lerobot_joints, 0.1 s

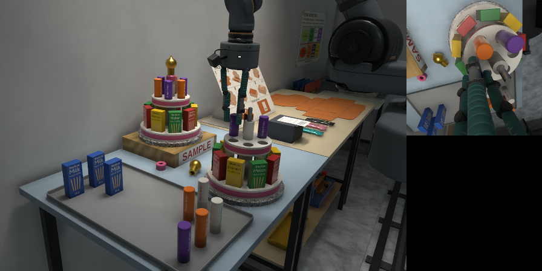R joints -13 24 22 123 -11 41 41, 510 -25 196, -1 0 -100, -88 -47 1, 28. Torso joints 792. Base. Camera 113 723 447, 52 -78 -34, -82 -57 4
{"j1.pos": -12.6, "j2.pos": 23.6, "j3.pos": 22.1, "j4.pos": 122.8, "j5.pos": -11.2, "j6.pos": 41.0, "j7.pos": 40.6, "grip.pos": 22, "t1.pos": 791.6, "forward.pos": 0.0, "left.pos": 0.0, "turn_left.pos": 0.0}

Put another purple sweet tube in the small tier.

{"j1.pos": -12.6, "j2.pos": 23.6, "j3.pos": 22.1, "j4.pos": 122.8, "j5.pos": -11.1, "j6.pos": 41.0, "j7.pos": 40.7, "grip.pos": 31, "t1.pos": 791.6, "forward.pos": 0.0, "left.pos": -0.1, "turn_left.pos": 0.0}
